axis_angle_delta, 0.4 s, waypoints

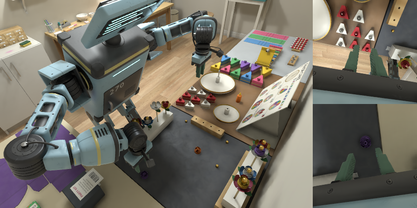R 418 -225 93, 0 0 -100, 0 -100 0, 45. L 376 292 249, 0 1 -100, 0 -100 -1, 24. Base. Camera 760 -457 819, -51 53 -68, 76 64 -7

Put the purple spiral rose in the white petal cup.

right position: 0.3 -0.4 -4.6; rotation: -0.10 -0.99 -0.07 0.3
left position: 0.0 0.0 0.0
base: 0.0 0.0 0.0
